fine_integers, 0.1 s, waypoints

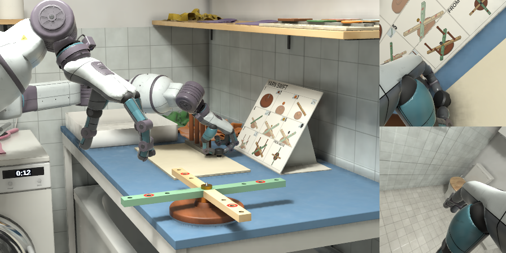R 640 -609 291, 0 0 -100, 87 -49 0, 119, tips 21 -14 152, 30 130 154, 6 130 155. L 870 463 20, -7 23 -97, -94 -34 -1, 16, tips 25 -32 132, 26 -83 134, 9 -54 88. Camera 795 -1773 547, -1 98 -19, 100 1 -1
64011,-60923,29065,-27095,-15873,-95,11900,2131,-1356,15192,2994,12957,15361,575,13025,15452,87031,46301,1998,-24382,17125,2919,1597,2460,-3212,13242,2618,-8263,13426,861,-5435,8791

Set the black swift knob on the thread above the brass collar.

64017,-60922,29065,-26982,-15933,-119,11900,2125,-1353,15192,2996,12954,15362,572,13022,15453,87041,46290,2071,-24402,17097,2846,120,2457,-4061,13050,2685,-7360,13227,862,-5439,8243
